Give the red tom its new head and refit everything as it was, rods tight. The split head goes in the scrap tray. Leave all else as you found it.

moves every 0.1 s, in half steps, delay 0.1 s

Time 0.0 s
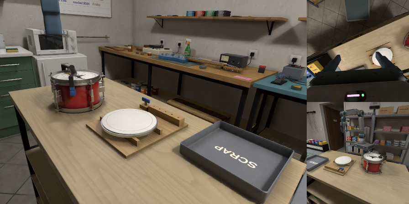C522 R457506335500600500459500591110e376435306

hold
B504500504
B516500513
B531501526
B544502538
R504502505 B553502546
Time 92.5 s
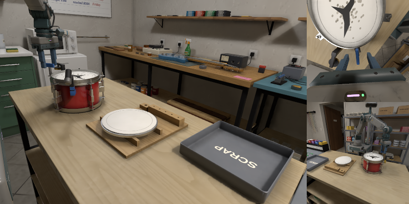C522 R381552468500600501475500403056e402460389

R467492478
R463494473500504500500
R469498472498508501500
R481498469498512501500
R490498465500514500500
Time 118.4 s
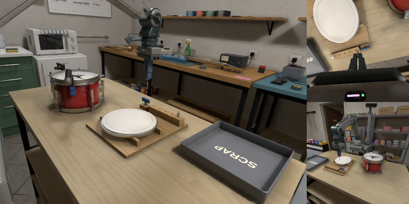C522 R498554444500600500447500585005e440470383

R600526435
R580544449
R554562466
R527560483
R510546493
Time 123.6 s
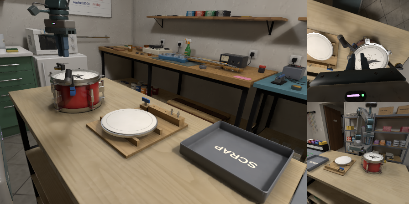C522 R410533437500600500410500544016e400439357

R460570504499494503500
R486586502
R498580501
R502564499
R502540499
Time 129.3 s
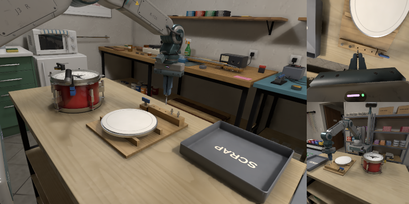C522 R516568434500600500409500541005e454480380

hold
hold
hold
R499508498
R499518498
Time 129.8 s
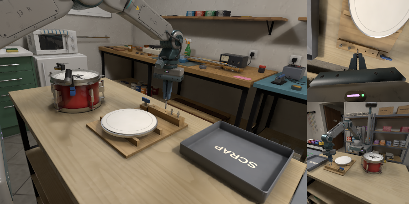C522 R516571434500600500409500541005e455481380

R500520500
R500514500
R500506500
hold
R500500500
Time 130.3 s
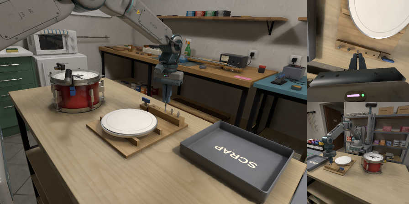C522 R516575434500600500409500541005e455483381

hold
R500502500
R500512500
R500524500
R500530500
R500526500
R500516500
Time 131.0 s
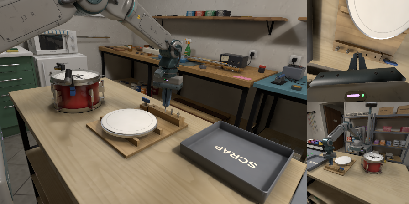C522 R516580434500600500409500541005e456485381

hold
hold
hold
R499498498500500500515
R499500498500500500511
R500500500
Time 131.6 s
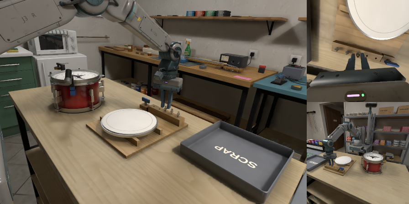C522 R516581434500600500409500541020e456486382

hold
R500488500
R500466500
R495442503
R484424508500498500500
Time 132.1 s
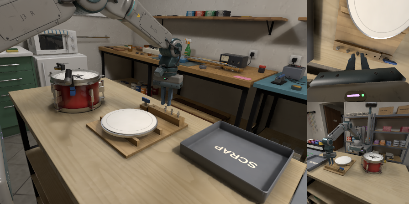C522 R516576434500600500409500541016e456484381

R457430522500492500500
R423452543500486500500
R398472557500484500500
R390480563500482500500
R388484562500482500500
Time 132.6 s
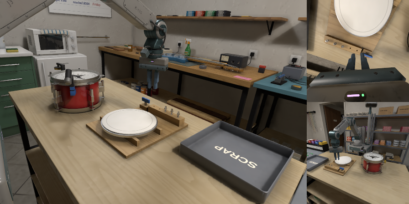C522 R498563444500600500405500532016e446473382

R388484562498482501500
R388484562498480501500
R389484561500480500500
R389484561501482502500
R389484561501482502500
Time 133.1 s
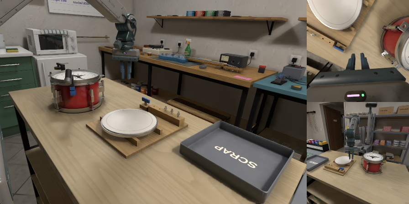C522 R468558461500600500401500514016e431469387

R390484563500482500500
R389484561500482500500
R388484562500482500500
R388484562500480500500
R388484562500480500500
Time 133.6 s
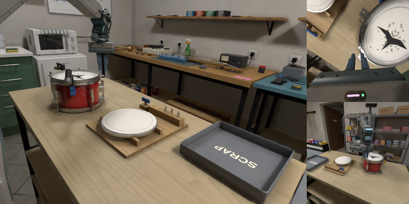C522 R437554477500600500400500497016e419471394

R388484562500482500500
R391486560500482500500
R400490556500484500500
R423502543503488501500
R456522523503492501500
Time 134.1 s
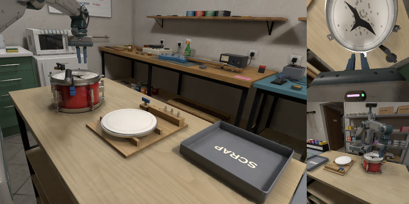C522 R409550493500600500402500481016e405482405

R484524508
R497514504
R501502502500500500500
hold
R500500500
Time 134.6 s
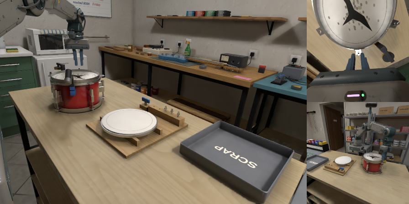C522 R405554495500600500402500478016e403486408

R497500499
R496506500500502500500
R495518503500506500500
R497526504500506500500
R499526503
R500516500
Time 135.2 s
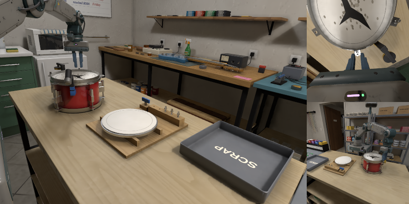C522 R404558496500600500402500481016e402488408

hold
hold
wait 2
R499500498500500500484
hold
R500500500
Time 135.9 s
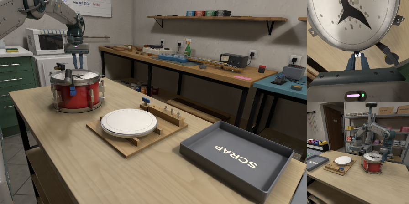C522 R404560496500600500402500481010e402488409

hold
hold
R499496498
R499494498
R500494500
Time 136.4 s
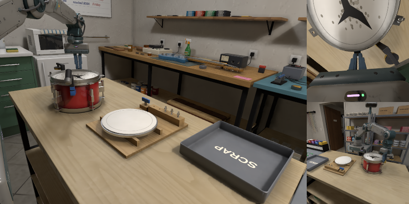C522 R404559496500600500402500482005e402488409

hold
hold
R500478500
R499456498
R499438498
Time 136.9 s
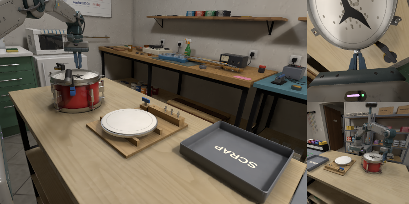C522 R404556496500600500402500481005e402488408

R505430497
R522430490
R543438478
R573468461
R597502448
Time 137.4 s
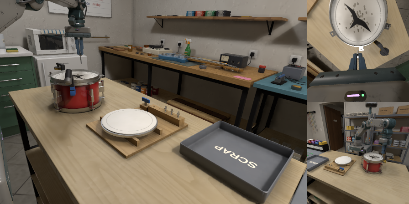C522 R410539493500600500402500481005e404483406

R610520442e546446456
R611522441
R611522441
R610522442
R610520442
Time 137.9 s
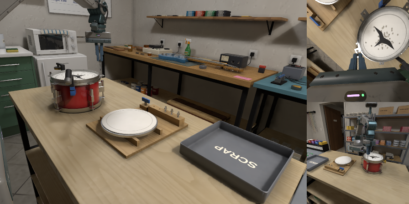C522 R440544477500600500402500481005e417470394

R610522442
R611522441
R611522441
R610522442
R610524442
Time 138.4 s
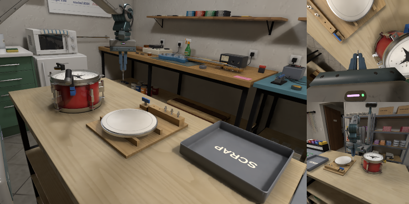C522 R470550462500600500402500481005e430467387

R611522441
R611522441
R610524442
R605526446
R583546456
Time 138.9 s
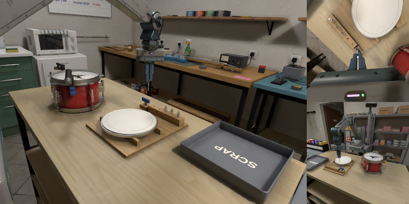C522 R499557446500600500402500481005e445472381

R558562468
R530562484
R509546496
R500526500
hold
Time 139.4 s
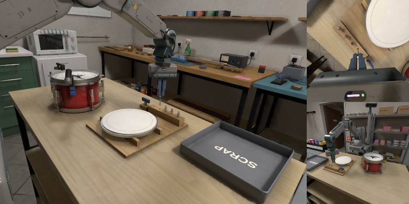C522 R510570441500600500402500481005e454480380

hold
hold
R497508499498500501500
R497518499
R499520498
R501516497
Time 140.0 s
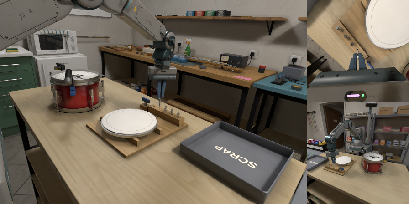C522 R510573441500600500402500481005e455482380

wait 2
R500500500
hold
R500502500
R500512500
R498524501
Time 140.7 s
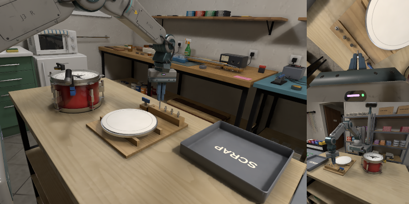C522 R510575440500600500402500482005e455483381

R498530501
R500526500
R500516500
hold
hold
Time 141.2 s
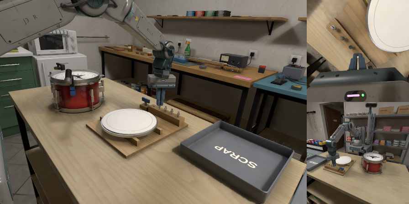C522 R510581440500600500402500482005e456486382

hold
R500498500500500500514
R500500500500500500511
R500500500
hold
